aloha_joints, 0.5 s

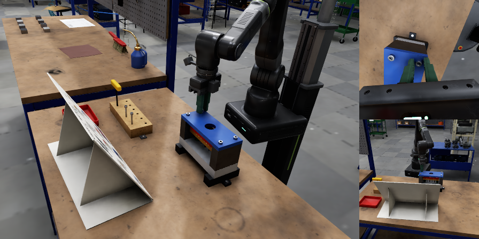R joints -32 24 92 0 64 97, 459 174 161, 0 0 -100, -91 -42 0, 19. Torso joints 457. Base. Camera 881 934 624, -35 -78 -51, -93 37 6
[-0.562, 0.422, 1.611, 0.000, 1.111, 1.697, 0.17, 0.457, 0.000, 0.000, 0.000]

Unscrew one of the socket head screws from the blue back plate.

[-0.560, 0.422, 1.611, 0.003, 1.113, 2.471, 0.07, 0.457, 0.000, 0.000, 0.000]
